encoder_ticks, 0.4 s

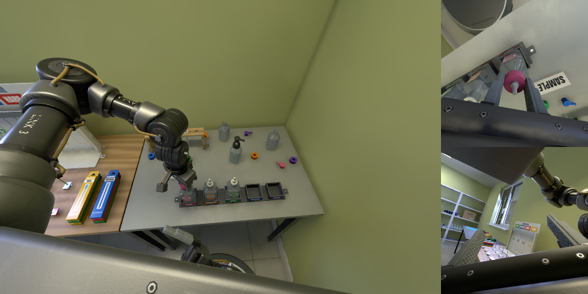R joints -20 3 -49 111 -36 18 -41, 155 172 264, 14 85 50, 78 -41 47, 110. L joints 91 27 -114 126 -70 -13 158, 393 192 140, 0 0 -100, 48 88 0, 35. Torso joints 809. Base. Head 9 51. Camera 126 12 719, 63 10 -77, 15 -99 0
1823,2081,1487,3313,1633,2253,1581,110,3088,2354,746,3479,1254,1904,3842,35,809,0,0,2048,2149,2623

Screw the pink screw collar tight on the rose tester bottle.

1823,2081,1487,3313,1633,2253,1581,110,3089,2355,745,3477,1256,1907,3708,29,809,0,0,2048,2149,2623
